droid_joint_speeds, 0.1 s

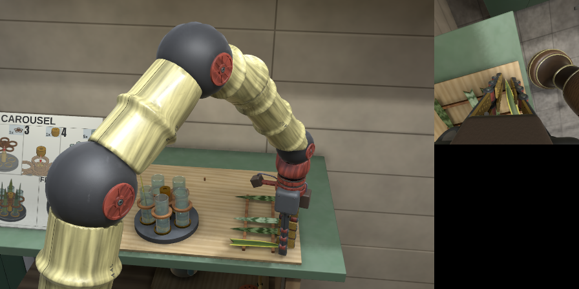R joints 58 19 30 88 0 44 69, 343 -492 889, 0 0 -100, -81 59 1, 21. Torso joints 179. Camera -454 -66 1665, 83 -26 -49, -29 -96 1

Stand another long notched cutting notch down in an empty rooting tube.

[0.00, 0.00, 0.00, 0.00, 0.00, 0.00, 0.00, 1.00, 0.000]
